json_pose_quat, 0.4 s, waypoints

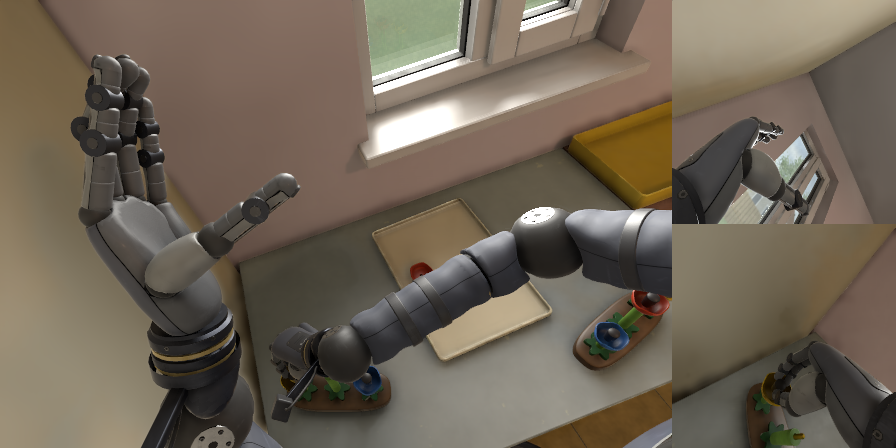R 465 236 126, -3 23 -97, 95 30 4, 11, tips 15 32 124, 24 59 126, 6 58 125, -10 42 56, -22 42 51. L 401 171 682, 5 -80 60, -71 -45 -55, 96, tips 15 12 123, 21 -106 124, 4 -106 125, -13 -107 122, -28 -104 102. Camera 193 171 811, 59 -20 -78, -50 -85 -17
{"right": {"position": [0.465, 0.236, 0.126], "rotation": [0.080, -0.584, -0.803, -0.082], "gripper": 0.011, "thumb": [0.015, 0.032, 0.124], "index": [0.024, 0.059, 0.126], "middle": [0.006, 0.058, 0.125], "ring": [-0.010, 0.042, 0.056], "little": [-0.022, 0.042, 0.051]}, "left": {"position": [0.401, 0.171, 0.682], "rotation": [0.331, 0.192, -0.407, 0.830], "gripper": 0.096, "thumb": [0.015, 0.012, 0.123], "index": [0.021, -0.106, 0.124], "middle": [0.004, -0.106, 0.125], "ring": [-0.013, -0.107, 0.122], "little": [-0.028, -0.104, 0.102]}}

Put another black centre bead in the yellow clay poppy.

{"right": {"position": [0.466, 0.236, 0.124], "gripper": 0.016, "thumb": [0.015, 0.029, 0.124], "index": [0.024, 0.062, 0.126], "middle": [0.006, 0.061, 0.125], "little": [-0.021, 0.041, 0.051]}, "left": {"rotation": [0.330, 0.193, -0.406, 0.830]}}
